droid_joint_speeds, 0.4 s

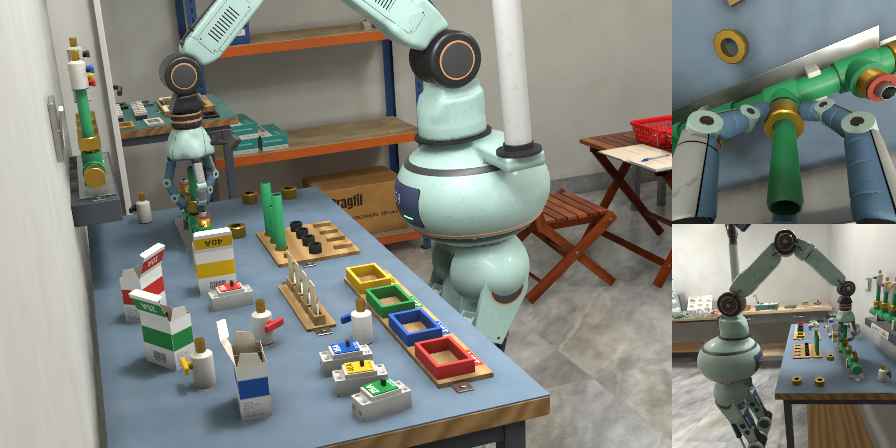R joints -4 39 91 0 45 -34, 549 41 100, 0 0 -100, 78 62 0, 32, tips 0 -24 146, 20 12 146, -20 14 147. Torso joints 319. Base. Camera 715 1767 574, -24 -92 -30, -96 27 -8

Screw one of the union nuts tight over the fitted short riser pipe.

[0.00, 0.00, 0.01, -0.01, -0.01, 2.04, 0.88, 0.000, 0.000, 0.000, -0.001, 0.003, 0.000, 0.000, -0.003, -0.001, 0.000, 0.000, 0.000, 0.000]
